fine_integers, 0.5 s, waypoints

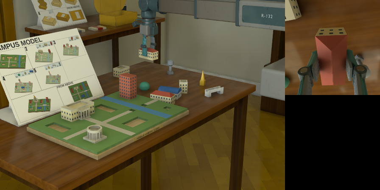R 894 -162 107, 1 0 -100, -10 -99 0, 39. Base. Camera -450 1509 646, 60 -73 -33, -77 -64 0
89404,-16166,10699,31332,-1617,85,3888,0,0,0

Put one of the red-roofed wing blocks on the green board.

81957,2608,14410,31386,-1069,50,2916,-1,-2,-1
